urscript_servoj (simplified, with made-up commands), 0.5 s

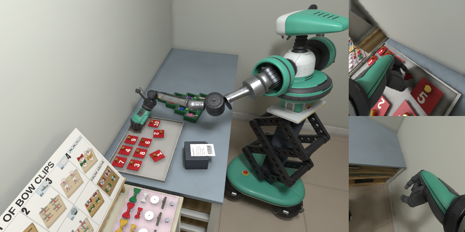R joints 19 61 43 132 77 -114 22, 364 -385 304, 0 0 -100, 100 -1 0, 10, tips 15 29 124, 15 65 126, 6 44 74, -10 40 66, -22 39 59. L joints 43 63 -17 50 26 -72 86, 464 768 25, 18 5 -98, 25 -97 0, 10, tips 15 -29 124, 15 -63 126, 7 -44 71, -10 -40 63, -22 -39 57. Torso joints 189. Base. Camera -447 1177 928, 61 -46 -64, -60 -80 0
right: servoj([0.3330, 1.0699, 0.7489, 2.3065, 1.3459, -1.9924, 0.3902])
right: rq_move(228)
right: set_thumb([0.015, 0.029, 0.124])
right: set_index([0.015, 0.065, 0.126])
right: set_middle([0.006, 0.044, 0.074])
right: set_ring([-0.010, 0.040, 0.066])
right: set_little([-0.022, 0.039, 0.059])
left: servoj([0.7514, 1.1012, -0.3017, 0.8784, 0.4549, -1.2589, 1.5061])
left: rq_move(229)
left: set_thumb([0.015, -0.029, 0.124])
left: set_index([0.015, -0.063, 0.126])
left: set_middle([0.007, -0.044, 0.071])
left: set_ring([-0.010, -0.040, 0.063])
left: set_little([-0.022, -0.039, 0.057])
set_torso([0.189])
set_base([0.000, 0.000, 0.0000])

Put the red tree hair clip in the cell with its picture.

right: rq_move(226)
right: set_little([-0.021, 0.040, 0.059])
left: servoj([0.7533, 1.1108, -0.2964, 0.8932, 0.4592, -1.2753, 1.5014])
left: rq_move(255)
left: set_thumb([0.015, -0.032, 0.123])
left: set_index([0.015, -0.060, 0.125])
left: set_middle([0.007, -0.043, 0.071])
left: set_ring([-0.010, -0.040, 0.064])
left: set_little([-0.021, -0.039, 0.057])
set_base([0.000, 0.000, 0.0001])
